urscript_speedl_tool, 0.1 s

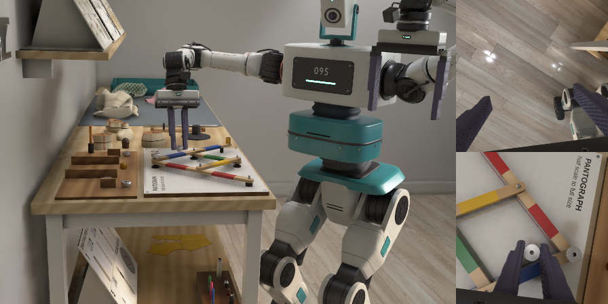R -132 377 1564, 9 93 -37, -96 -1 -27, 23. L 380 179 1142, 0 100 0, -76 0 65, 128. Base. Camera 452, 1 24 97, 100 -3 0

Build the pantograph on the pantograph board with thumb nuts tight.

speedl(in_tool([-0.130, -0.175, -0.077, 0.41, -0.01, -0.84]), a=5) # right
rq_move(255) # right
speedl(in_tool([0.000, 0.000, 0.000, 0.00, 0.00, 0.00]), a=5) # left
rq_move(0) # left
set_base([0.000, 0.000, 0.00])
